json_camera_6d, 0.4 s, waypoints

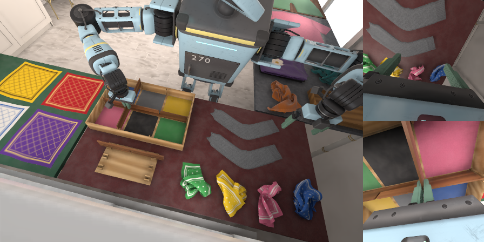R -279 -77 846, -6 43 90, -97 -22 4, 4. L 471 29 651, -8 50 86, 98 21 -4, 110. Base. Camera 793, 9 -51 -86
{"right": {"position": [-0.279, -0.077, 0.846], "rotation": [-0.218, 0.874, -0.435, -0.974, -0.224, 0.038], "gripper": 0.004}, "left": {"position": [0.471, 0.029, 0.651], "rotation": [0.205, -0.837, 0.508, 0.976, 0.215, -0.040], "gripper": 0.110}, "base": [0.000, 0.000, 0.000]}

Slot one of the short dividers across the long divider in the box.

{"right": {"position": [-0.280, -0.072, 0.854], "rotation": [-0.218, 0.874, -0.435, -0.974, -0.224, 0.039], "gripper": 0.000}, "left": {"position": [0.471, 0.029, 0.651], "rotation": [0.205, -0.837, 0.508, 0.976, 0.215, -0.040], "gripper": 0.110}, "base": [0.000, 0.000, 0.000]}
